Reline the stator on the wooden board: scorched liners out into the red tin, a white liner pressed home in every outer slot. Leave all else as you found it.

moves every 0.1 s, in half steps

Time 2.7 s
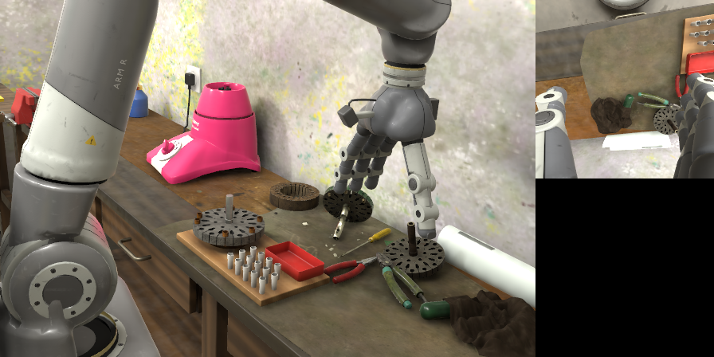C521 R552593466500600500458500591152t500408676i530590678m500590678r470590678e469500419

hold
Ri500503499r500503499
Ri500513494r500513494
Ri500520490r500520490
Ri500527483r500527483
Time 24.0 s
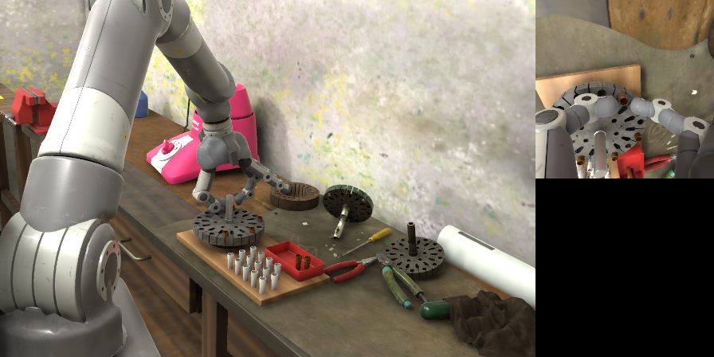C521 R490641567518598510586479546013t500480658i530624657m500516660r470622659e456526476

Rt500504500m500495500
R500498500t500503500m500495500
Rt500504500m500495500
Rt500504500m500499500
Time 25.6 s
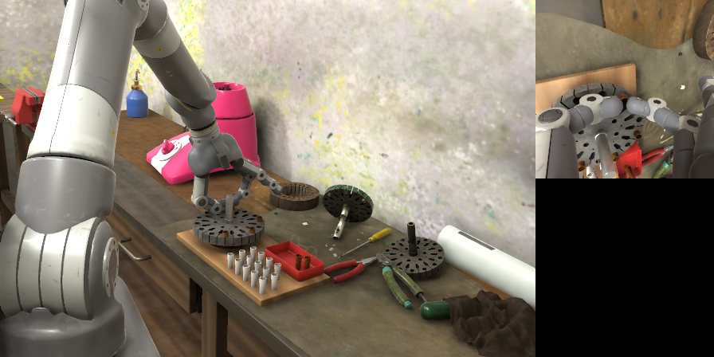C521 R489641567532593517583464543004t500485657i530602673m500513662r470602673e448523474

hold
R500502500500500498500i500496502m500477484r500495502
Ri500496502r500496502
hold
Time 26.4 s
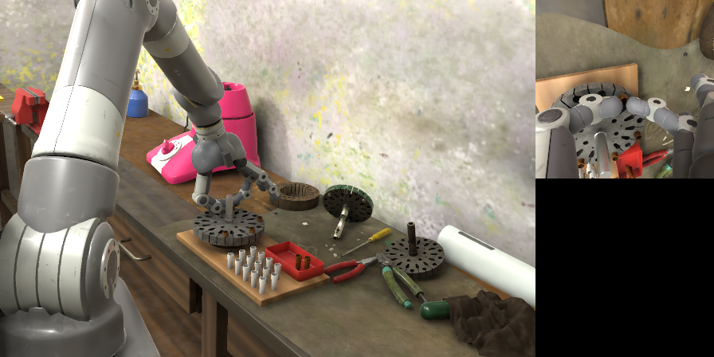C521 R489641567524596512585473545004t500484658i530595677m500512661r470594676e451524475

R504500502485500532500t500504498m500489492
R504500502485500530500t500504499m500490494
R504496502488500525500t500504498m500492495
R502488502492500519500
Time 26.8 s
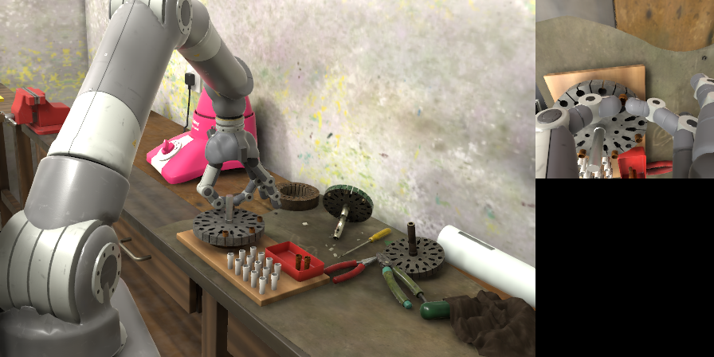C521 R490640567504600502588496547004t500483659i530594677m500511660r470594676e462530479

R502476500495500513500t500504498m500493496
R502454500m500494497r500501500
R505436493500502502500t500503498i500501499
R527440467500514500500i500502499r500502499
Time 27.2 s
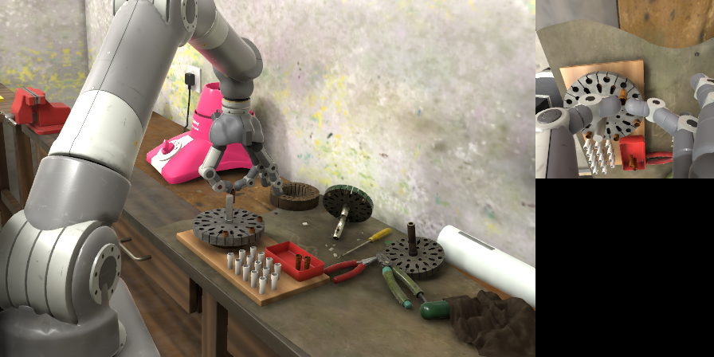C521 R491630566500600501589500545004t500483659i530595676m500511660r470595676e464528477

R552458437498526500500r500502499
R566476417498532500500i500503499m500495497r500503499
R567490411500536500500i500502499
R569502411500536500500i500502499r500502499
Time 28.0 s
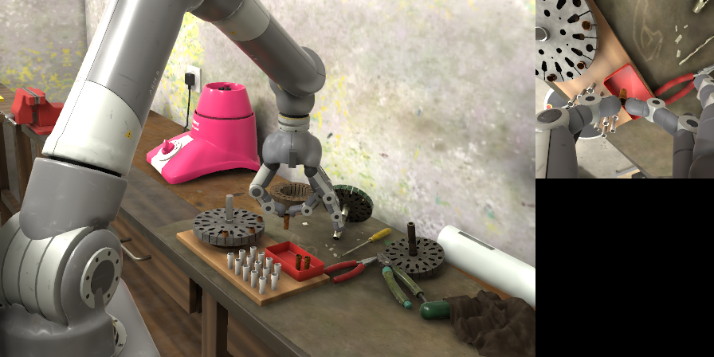C521 R520630529500600501600500494004t500483659i530598675m500511660r470599674e470514458

R546554441498524500500
R525556467498512500500
R509550487500504500500
R500530498
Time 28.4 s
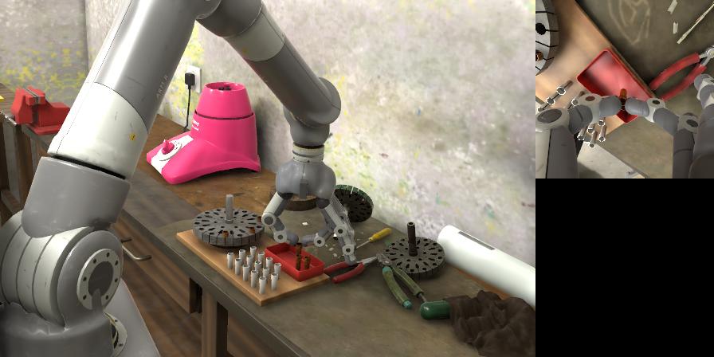C521 R525642522499600500599501486004t500483659i530598675m500511660r470599674e474516459

R500508500500500498500
hold
hold
Ri500501499m500497499r500501500
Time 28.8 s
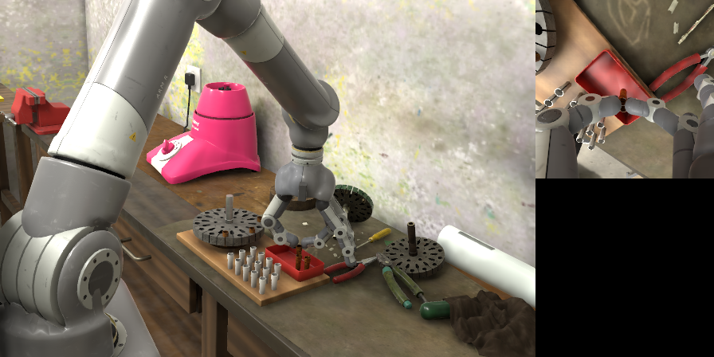C521 R525642522500600500599500486004t500483659i530598675m500511660r470599674e474516460

R500498500t500501499i500501500m500499499
R500494500t500499500i500500501m500501500r500499500
R500490500t500497500i500499500m500502500r500499500
R498470502t500496500m500504500
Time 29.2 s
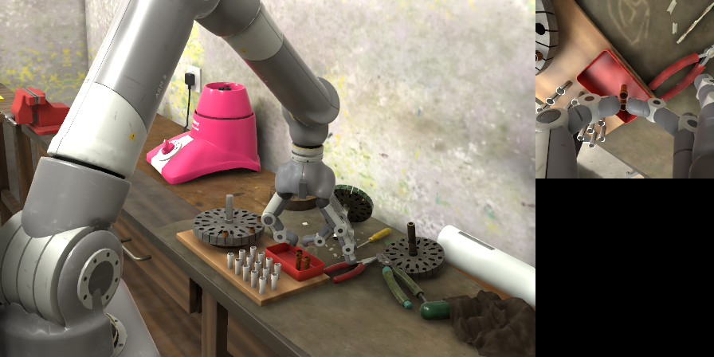C521 R525640522500600500599500486007t500482659i530598675m500512660r470599674e473516459

R493450509500502500500t500494500i500511493m500509500r500512493
R477438532499506494500t500496499i500517490r500519489
R462442558497512490500i500516490r500519488
R449456577497514488500i500513490r500513490
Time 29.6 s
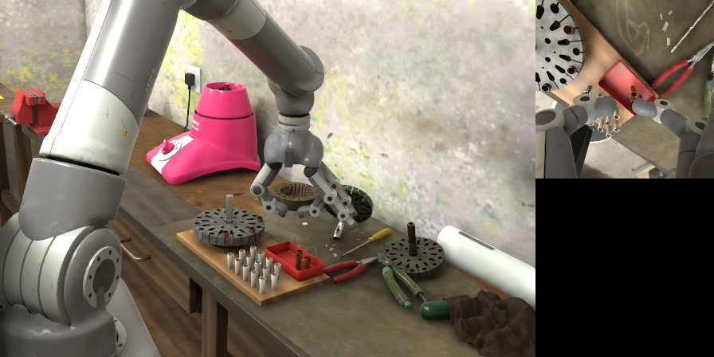C521 R519628532505600499598495479019t500477658i530614665m500520660r470618663e468514458

R446478584497516486500i500511492r500507494e452518547
R444498586495516486500
R444516584495516486500i500504497r500503497
R458540562497512486500i500501499r500505496
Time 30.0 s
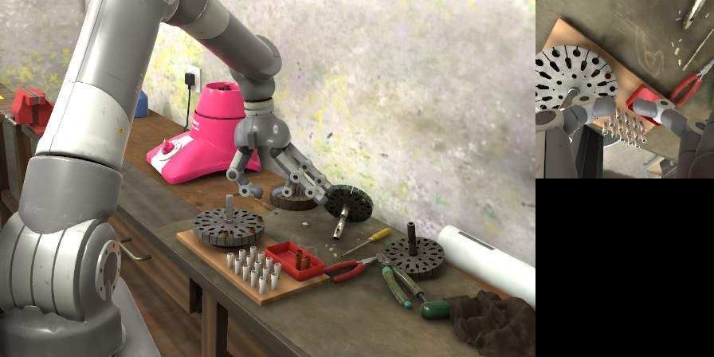C521 R508628550515599494593484468020t500477658i530624658m500520660r470620661e458520470

R474556539497506488500
R488556519499502492500i500502498
R497546506
R502524498
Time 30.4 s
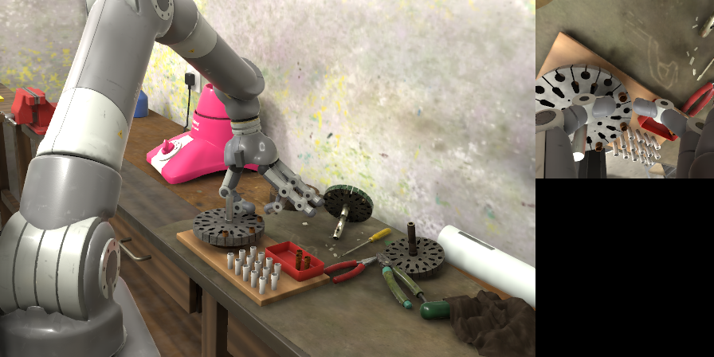C521 R505640553520598493592479467020t500477658i530622659m500520660r470623658e455527478

Ri500503497
hold
hold
R498506500t500504500i500502498m500496500
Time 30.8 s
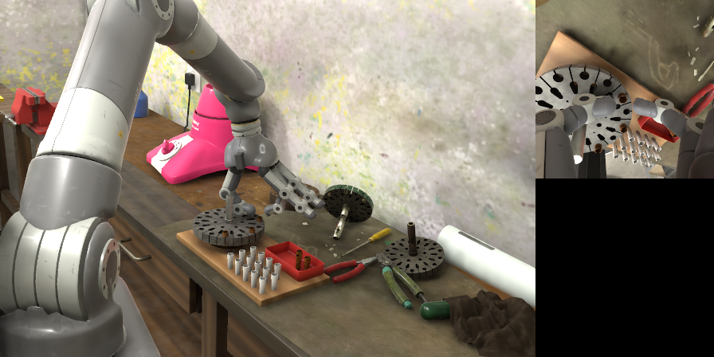C521 R505640553520598493592479467020t500477658i530622659m500520660r470623658e455527478

R498512500t500505500m500495500
hold
Rt500504500i500503497m500495500
Rt500503500m500495500
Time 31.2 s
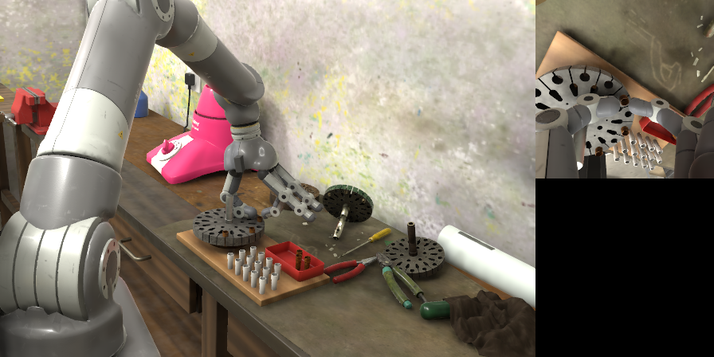C521 R505641553520598493592479467009t500482658i530621660m500514660r470623658e455527478

Rt500503500m500495500
Rt500504500m500499500
Rt500504500m500501500
Rt500501499m500496498r500501499
Rt500505496i500501499m500487493r500498501
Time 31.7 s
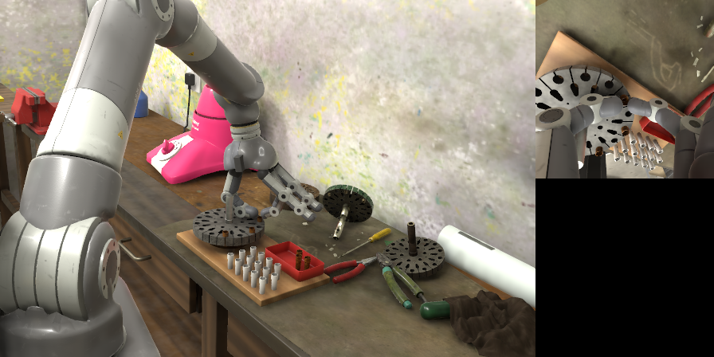C521 R505641553520598493592479467005t500485658i530621660m500514661r470623658e455527478

Rt500509493i500497502m500480488r500495505
Rt500511492i500494505m500478486r500492506
R498502500497502494500t500512492i500493505r500493506
R498500500495500488500i500495503r500492506
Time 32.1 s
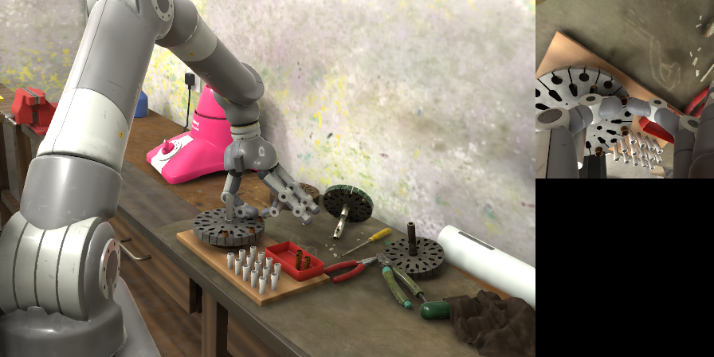C521 R505641553521597492591478466005t500484658i530613667m500513660r470614666e454528479

R496500500494500484500i500496503r500492505
R496500500494500484500i500493504r500493505
R496498500495500486500
R496498500495500488500t500512493i500496502r500496502
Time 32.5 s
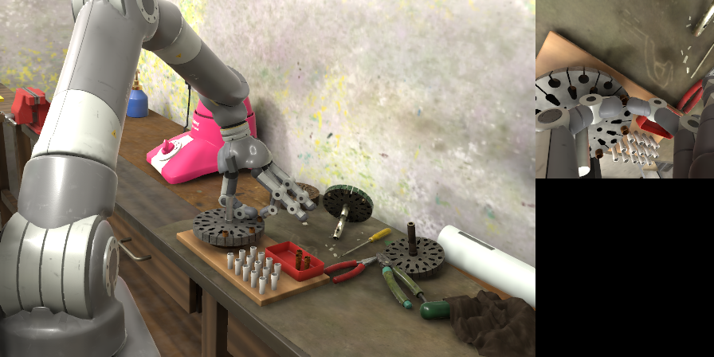C521 R505641553531594489588467467005t500485657i530605672m500513662r470607671e449530481

Ri500495502r500501499
Rt500510495i500495503m500485491r500502499
Ri500494503r500498501
Rt500510495i500495502r500497502
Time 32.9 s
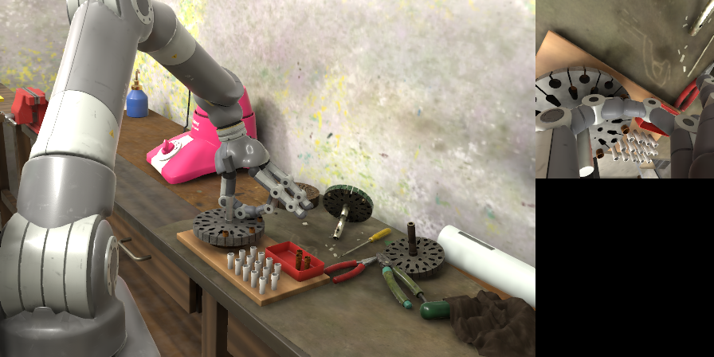C521 R505641553534593487587464468000t500488656i530600674m500505657r470606671e447530481

Rt500510495i500497501r500499500
Ri500497501m500484491r500499500
Ri500499500m500485491r500500499
Rt500503498i500509495m500494496r500507496
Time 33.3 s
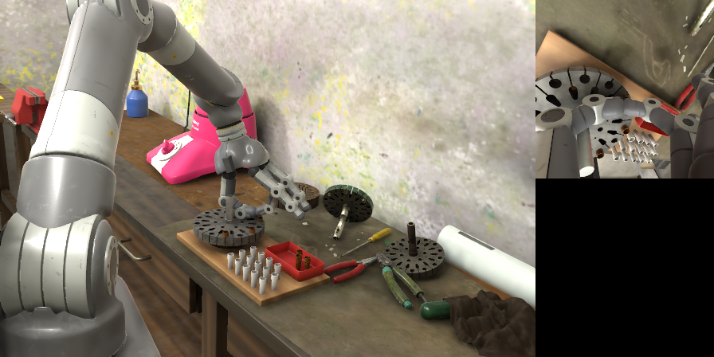C521 R504641553534593487587464468000t500488656i530595676m500506658r470603672e447530481

Rt500493501i500517491m500508501r500516489
Rt500487502i500525484m500516502r500519486
Ri500519487r500511491
Rt500490502i500513490m500510502r500508493
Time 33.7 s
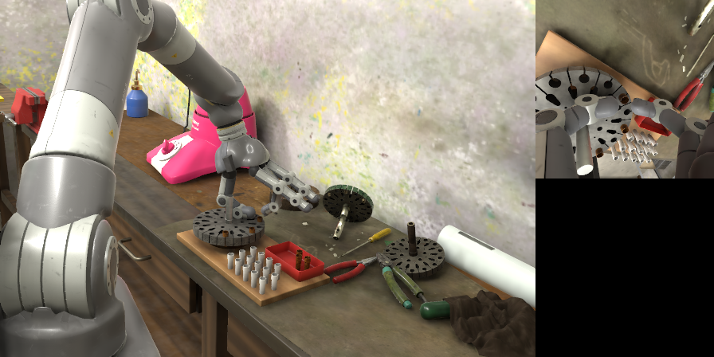C521 R505640553534593488587464468017t500479657i530621660m500520659r470622660e447530481

Rt500493502
Rm500501501
hold
hold
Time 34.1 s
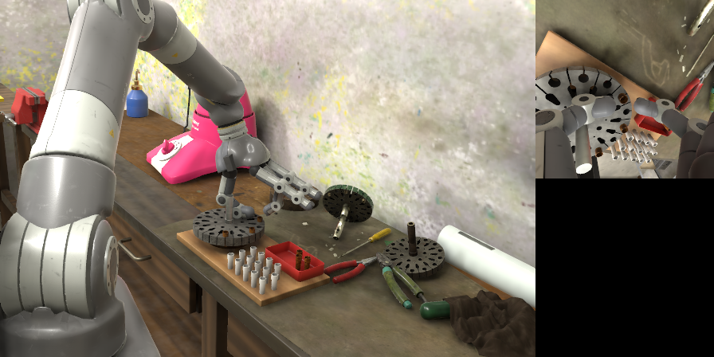C521 R505640553534593488588464468022t500477657i530625657m500522661r470625657e447530481

R498504500500500502500t500497502m500499500
R500504500503500510500
R504500498506500516500
R504496498
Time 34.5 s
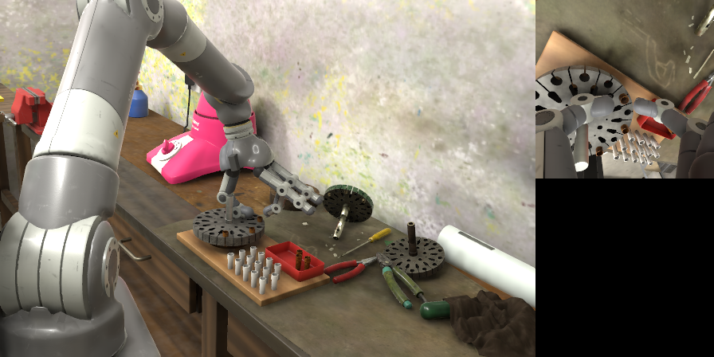C521 R505640553526596490590472467023t500475659i530625657m500521660r470625657e451529480

R500492500t500501500
R498490500500500500500t500502499
R502488500500500502500t500503499
R504492498503500510500
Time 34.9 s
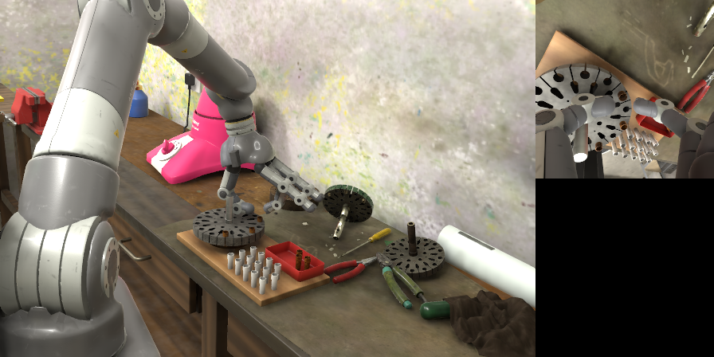C521 R505638553525597491591474467021t500476658i530625657m500521660r470625657e452528479

R504500498505500514500
R504506498
R500508500
hold
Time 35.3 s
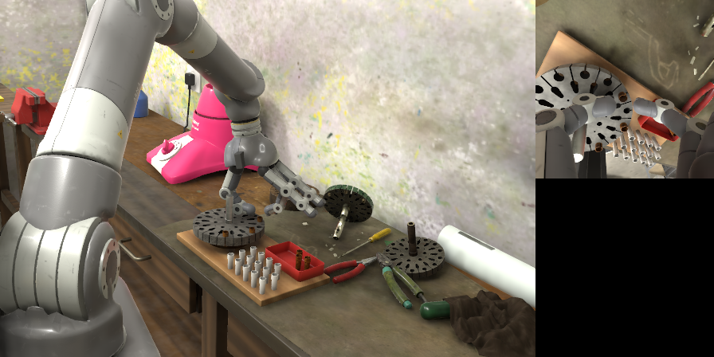C521 R505640553520598493592479466020t500477658i530625657m500521660r470625657e455527478

hold
hold
hold
R500508500t500504500m500495500
R500514500
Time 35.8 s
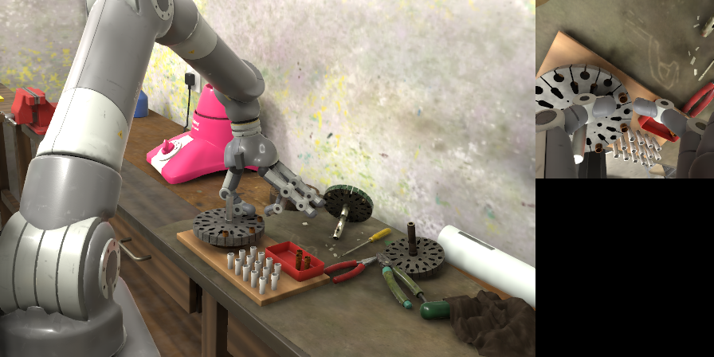C521 R505640553520598493592479466019t500478658i530625657m500520660r470625657e455527478

Rt500504500m500494500
R500502500t500504500m500494500
Rm500494500
Rt500504500m500494500
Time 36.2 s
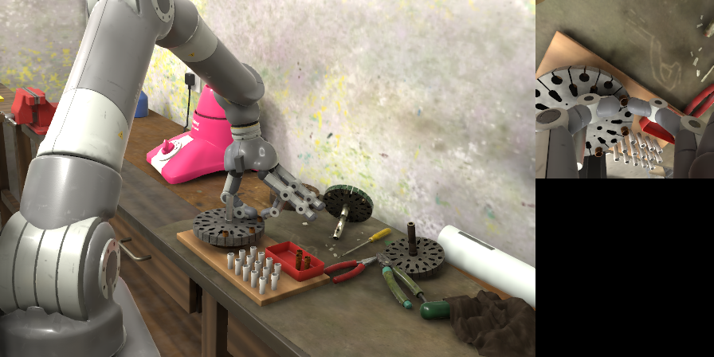C521 R505641553520598493592479466007t500482658i530625657m500513661r470625657e455528479

Rt500504499m500499499
Rt500505499m500500499
Rt500503498i500499501m500493496r500499501
Rt500508495i500496503m500482490r500494505
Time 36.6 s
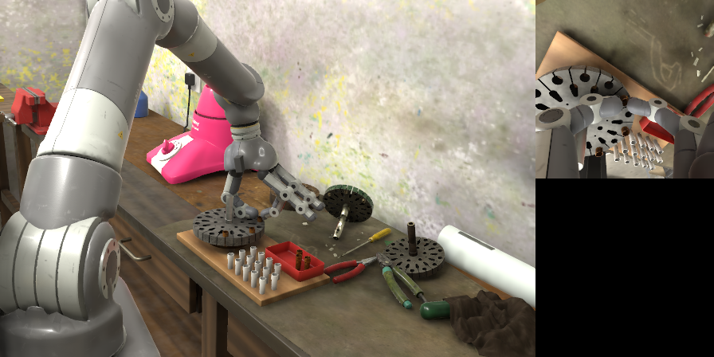C521 R505641553520598493592479466005t500485659i530624657m500513661r470624657e455528479

R502500498t500513491i500492506m500474483r500493506
Rt500515490i500493506m500472481r500492506
Rt500516489i500492506r500492506
Ri500492506m500472480r500492506
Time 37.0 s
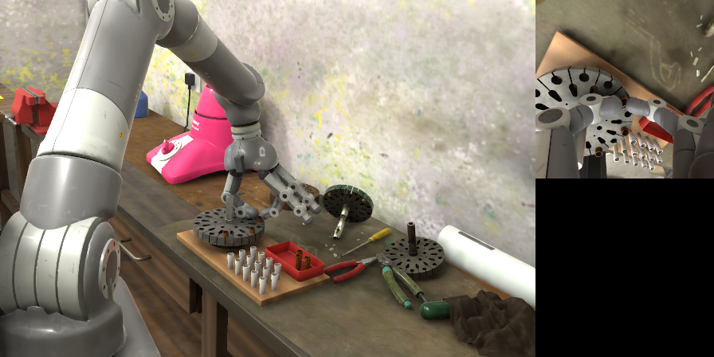C521 R505641553520598493592479466005t500484659i530615665m500512661r470615665e455528479

R498500500497500494500i500492506r500492505
R498500500495500488500i500492505r500492505
R498500500495500486500i500492505r500492505
R498500500495500486500i500495503r500492505
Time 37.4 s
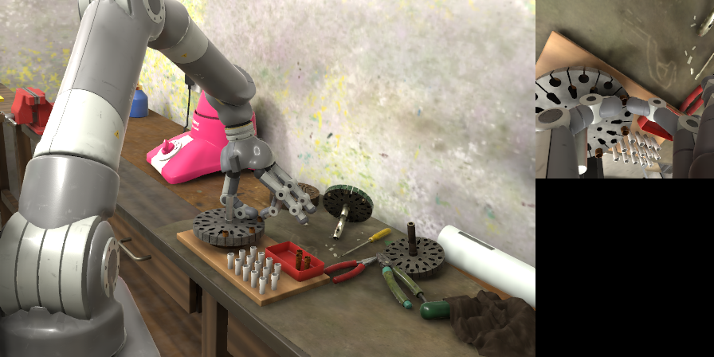C521 R505641553527596490590471467004t500485658i530605672m500512662r470605671e452529480

R498498500495500486500i500495503r500492505
R498498500497500486500i500496502m500471479r500492504
hold
hold
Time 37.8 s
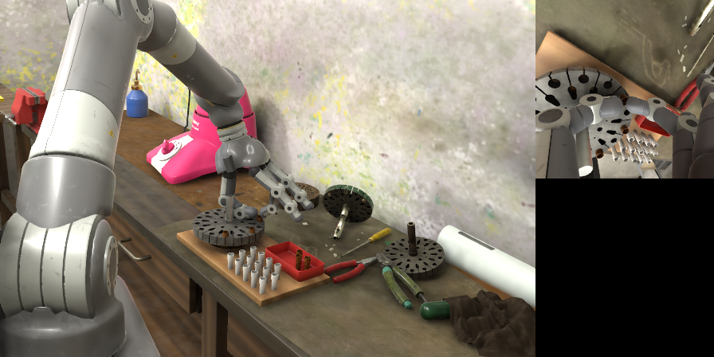C521 R505641553534593488587464467004t500485658i530600674m500512662r470596676e447530481

R500502500498500498500t500515490i500497501r500498501
hold
Ri500497501m500471478
R500502500500500502500t500513492i500496501m500473480r500499500
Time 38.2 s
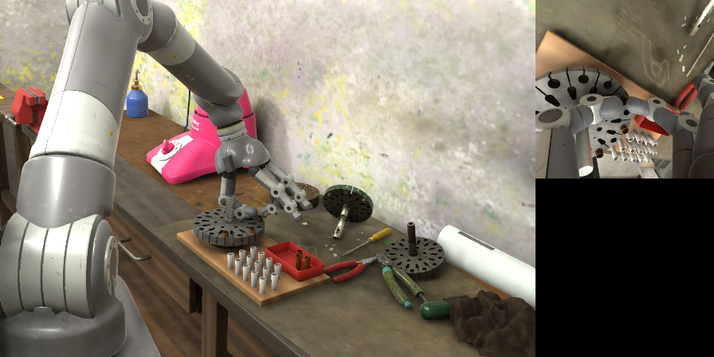C521 R505641553534593487587463468004t500485658i530597675m500512662r470595676e447530481

R502504498503500510500t500510494i500496502m500478485r500499500
R504504498508500519500t500508496m500482488
R506502497511500527500t500506496m500484489
R506502497511500533500t500505497m500486491
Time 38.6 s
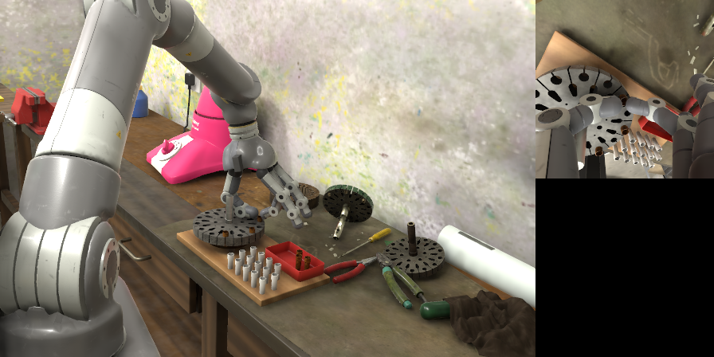C521 R505641553519598493592480466004t500484658i530594677m500511661r470594676e454528479

R506502497511500531500t500504497m500488492
R504498498511500527500i500501499m500490494
R502488500508500519500t500505498m500491495
R502476500505500512500t500504498
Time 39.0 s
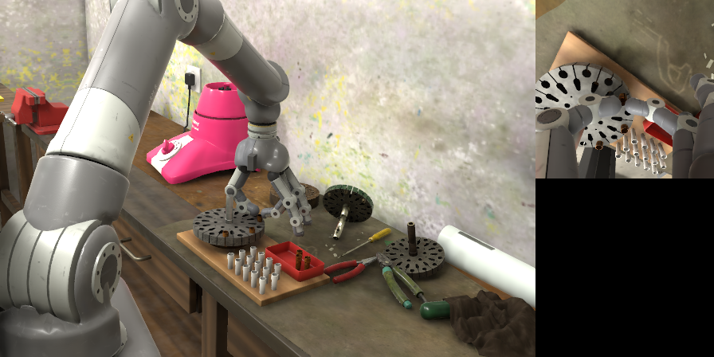C521 R506639553502600499594498465004t500483659i530594676m500510661r470594676e464526475

R502458498503500506500m500492496
R505448487m500493496r500501500
R523460453i500501500r500502499
R542484419i500502499m500494496r500502499
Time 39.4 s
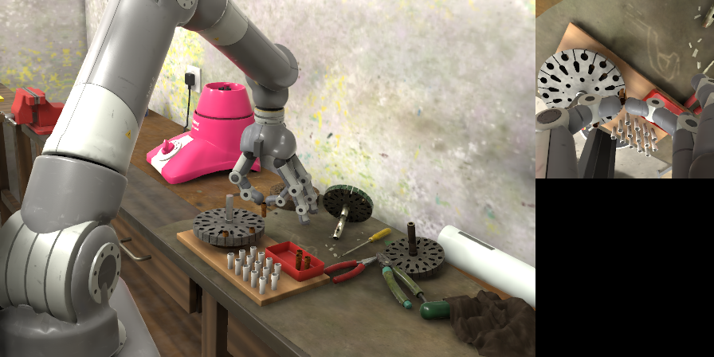C521 R509631546500600500594500465004t500483659i530595676m500510661r470595676e465521469

R551500402i500502499r500502499
R549512403
R542526415i500502499m500494497r500502499
R533538432i500502499r500502499
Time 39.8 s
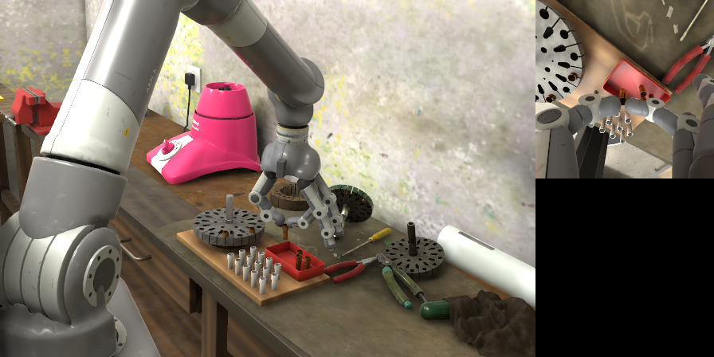C521 R519635526500600500594500465004t500483659i530597675m500510660r470597675e468514459

R518546462i500502499r500502499
R507544485r500502499
R500526498
R500508500
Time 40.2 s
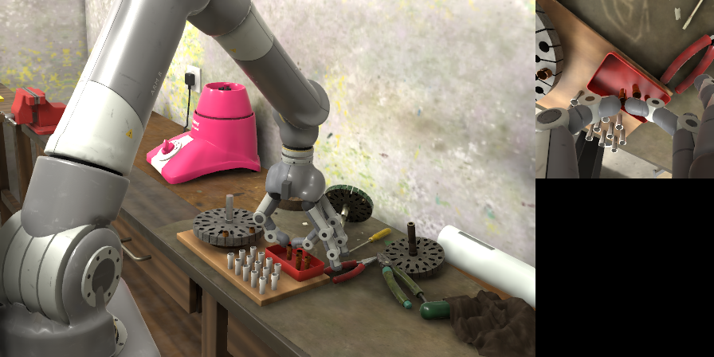C521 R521642523500600500594500465004t500483659i530598674m500510660r470599674e470516460

hold
hold
R500498500t500503498i500501500m500496498
R500496500t500501499m500499499
R500494500t500499500i500499500m500501500
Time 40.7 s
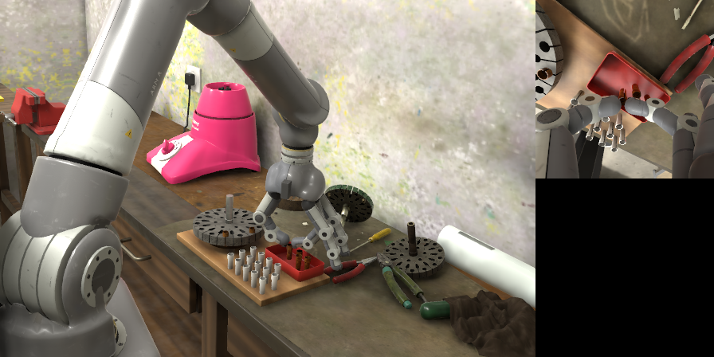C521 R521642523500600500594500465004t500483659i530599674m500510660r470599674e470515460

R500490500t500497500i500499500m500502500
R496472500500502500500t500496500m500504500
R488454503500508500500t500493500i500512493m500510500r500512494
R463448512498524496500t500496499i500519489r500516490
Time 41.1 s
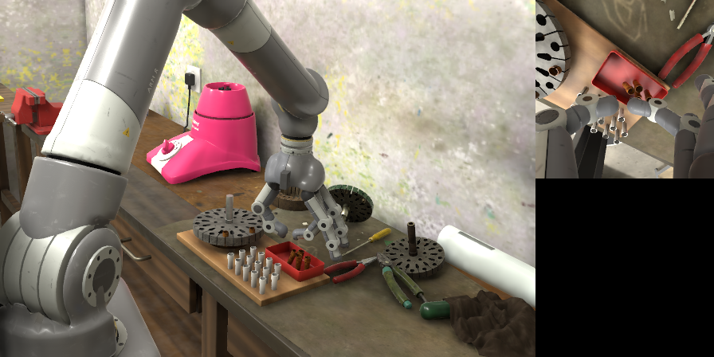C521 R520636523500600500593500463012t500479659i530601673m500515660r470602673e468513458

R438452520495540490500i500519488m500506500r500516489
R418466526493548489500i500514490r500514490
R414482529491552489500i500509493r500510493
R415498531489554489500r500506495
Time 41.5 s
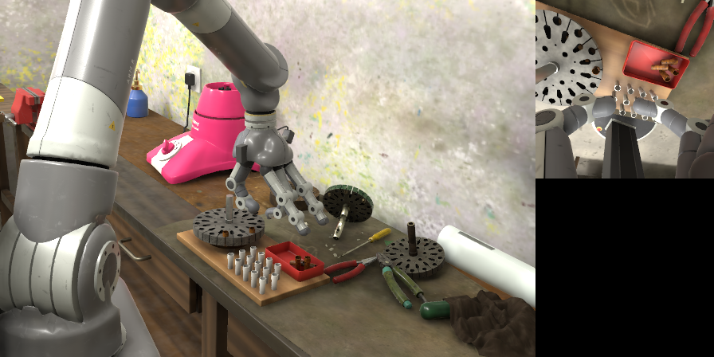C521 R504628528507600494574491433020t500477658i530622659m500521660r470622659e456511458

R416512528487554491500
R434528523489544493500i500501499r500502498
R455544517489530493500
R477548508494514497500
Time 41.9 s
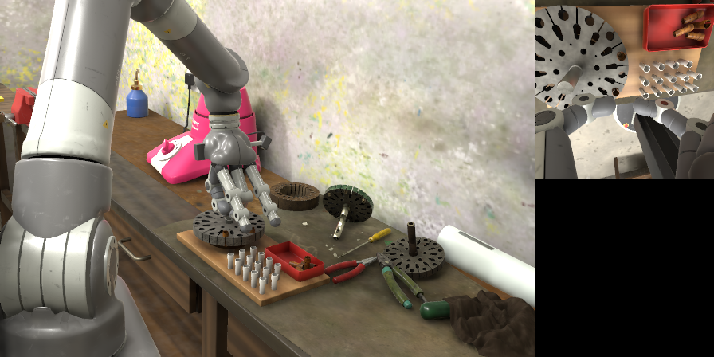C521 R489634533510598483547480414021t500477658i530624657m500521660r470624657e447517467

R492542503498504500500
R500522498
hold
R500500500
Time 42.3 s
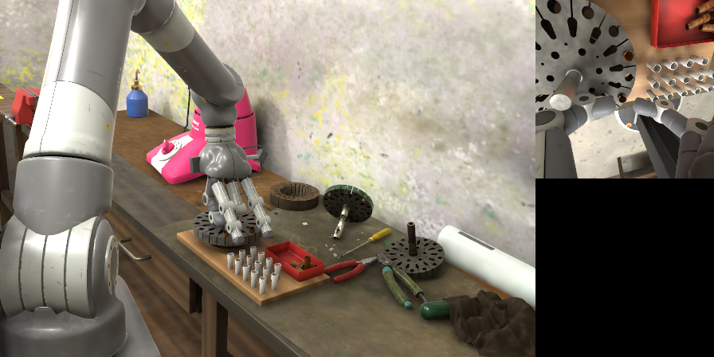C521 R488640533509598481546479413021t500477658i530625657m500521660r470624657e447519470

R500500500
Rt500504500m500495500
R498506500t500505500
R500512502t500505500m500495500
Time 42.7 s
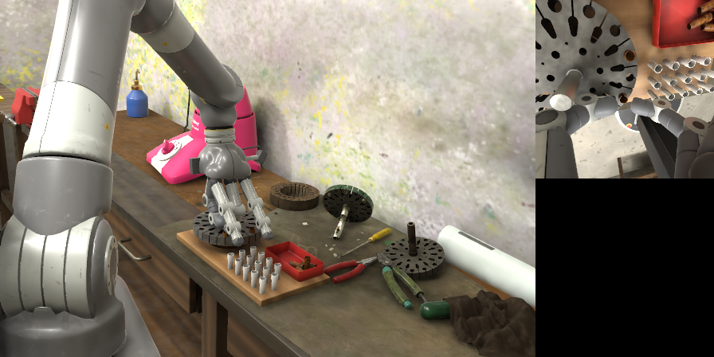C521 R488641533509598482546479413013t500480658i530625657m500517660r470624657e447519470

R500510502t500504500m500494500
Rt500503500m500495500
R500500498t500503500m500494500
Rt500504500m500499499
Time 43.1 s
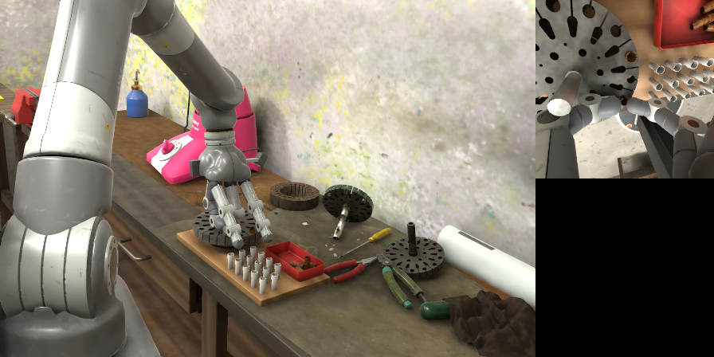C521 R488641533509598482546479413005t500484658i530625657m500512661r470624657e447520471

Rt500504500
Rt500502499i500499500m500494497
Rt500507495i500496504m500484491r500495504
Rt500512491i500493506m500475484r500493506
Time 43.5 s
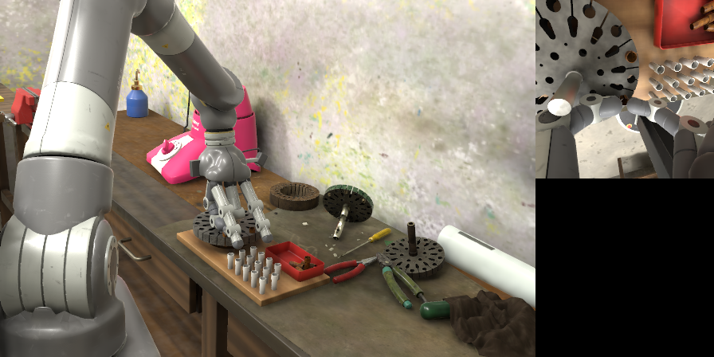C521 R488641534509598482546480413005t500484658i530623658m500513661r470622659e447520471

Rt500515490i500492506m500473481r500492506
Ri500490508m500472481r500492506
Ri500494505r500492506
R500500500498500498500i500497502r500492505
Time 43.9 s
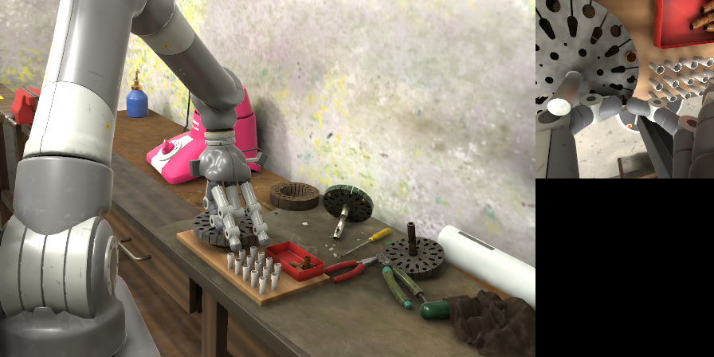C521 R488641534509598482546479413005t500484659i530610669m500512661r470612667e447520471

R500500502494500497500t500516489i500498501r500492505
R498500502489500495500i500498501r500492505
R498500502487500493500i500496502r500492505
R498498502487500491500i500495503r500492505
